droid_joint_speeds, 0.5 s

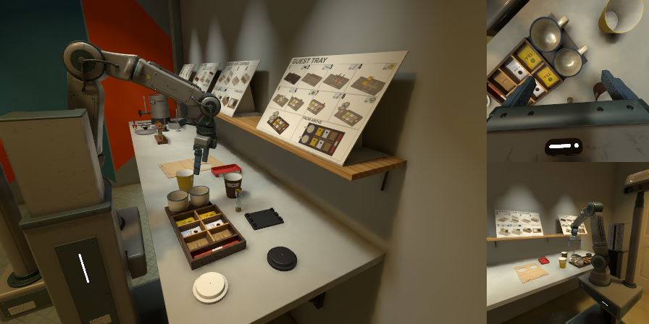R joints 69 6 -31 111 7 73 19, 26 -365 937, 9 15 -98, 85 -52 0, 110. Torso joints 354. Base. Camera -744 -148 1264, 83 -42 -37, -45 -89 2

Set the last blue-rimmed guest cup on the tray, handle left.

done
